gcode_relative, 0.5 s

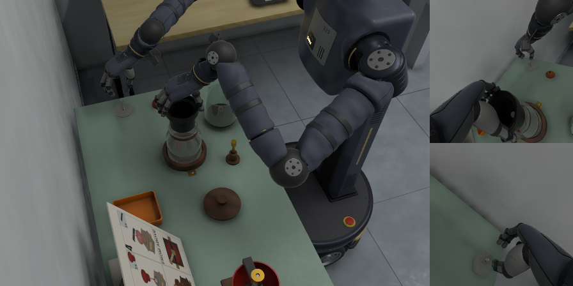R 681 -194 92, 14 1 -99, 99 9 14, 32, tips 15 23 124, 24 70 125, 6 70 125, -10 40 66, -21 39 60. L 536 40 204, 0 0 -100, -94 35 0, 87, tips 15 6 125, 21 -95 125, 4 -97 125, -13 -92 122, -28 -91 108. Camera 725 893 1107, -20 -60 -77, -95 31 1

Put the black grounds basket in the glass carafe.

T2 G91 G1 X-0.4 Y-0.1 Z-18.2 A0.0 B0.0 C0.0 S71.9
